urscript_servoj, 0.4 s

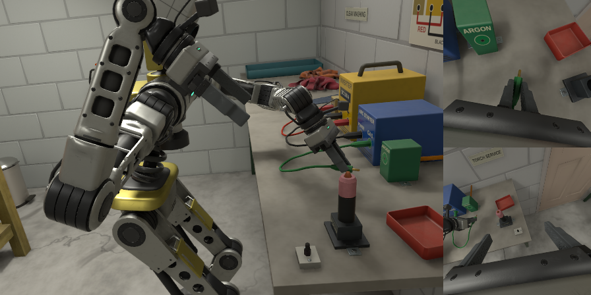R joints -34 77 102 126 -78 110 25, 273 -420 332, 71 0 -71, 0 -100 0, 110. L joints 73 2 -75 88 -138 83 56, 506 -114 69, 53 -24 -81, -41 -91 0, 15. Torso joints 352. Base. Camera 308 -963 480, -13 92 -37, 99 10 -10
servoj([-0.5899, 1.3484, 1.7852, 2.2028, -1.3605, 1.9220, 0.4415]) # right
rq_move(0) # right
servoj([1.2659, 0.0331, -1.3130, 1.5349, -2.4081, 1.4458, 0.9806]) # left
rq_move(219) # left
set_torso([0.352])
set_base([0.000, 0.000, 0.0000])

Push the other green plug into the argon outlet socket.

servoj([1.2928, 0.0058, -1.2927, 1.3915, -2.4654, 1.5330, 1.1394]) # left
rq_move(254) # left
